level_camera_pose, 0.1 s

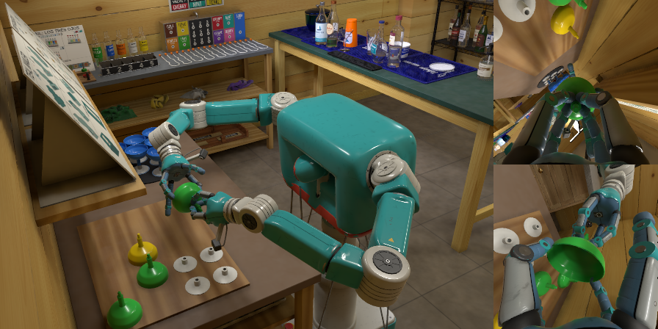R -196 659 999, 34 43 -84, -72 -46 -52, 78, tips 0 -50 123, 93 0 111, 0 41 123, -92 0 112. L -161 663 955, -75 29 59, -62 1 -79, 10, tips 0 10 122, 10 0 122, 0 -13 123, -13 0 123. Base. Camera 871, -2 49 87, 100 5 0
R451665500534543416428454448078t500500500i500500500m500500500r500500500 L460666489425529559438501421010t500500500i500500500m500500500r500500500 B500500500

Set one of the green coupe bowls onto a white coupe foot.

R451665500534543416428454448061t500511499i495500504m500485497r505500504 L460666489425529559438501421000t500495498i491503495m499514492r515503491
